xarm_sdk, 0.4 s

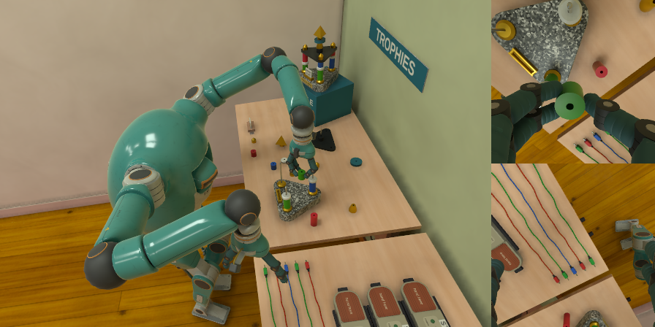R 433 -382 307, 0 1 -100, -99 14 0, 126, tips 0 -75 146, 12 74 147, -12 74 147. L 488 58 223, 0 0 -100, 91 -41 0, 17, tips 0 17 145, 12 -18 147, -12 -18 146. Base. Camera 610 -798 1056, -27 70 -66, 96 26 -11
right.set_servo_cartesian([432.6, -382.1, 307.3, -179.9, 0.4, -98.1])
right.set_gripper_position(850)
right.move_thumb(0.0, -74.9, 145.6)
right.move_index(11.5, 73.6, 146.7)
right.move_middle(-11.5, 73.6, 146.7)
left.set_servo_cartesian([488.1, 58.0, 222.7, -179.9, 0.1, 65.6])
left.set_gripper_position(116)
left.move_thumb(0.0, 16.7, 145.1)
left.move_index(11.5, -17.6, 146.5)
left.move_middle(-11.5, -17.6, 146.1)
base.move(0.0, 0.0, 0.0)

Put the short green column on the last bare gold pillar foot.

right.set_servo_cartesian([432.6, -382.5, 307.4, -179.9, 0.5, -98.1])
left.set_servo_cartesian([488.2, 57.6, 222.8, -179.8, 0.0, 65.6])
left.set_gripper_position(17)
left.move_thumb(0.0, 4.4, 140.4)
left.move_index(11.5, -7.6, 143.5)
left.move_middle(-11.5, -9.8, 143.6)
base.move(-28.5, -49.9, 12.9)
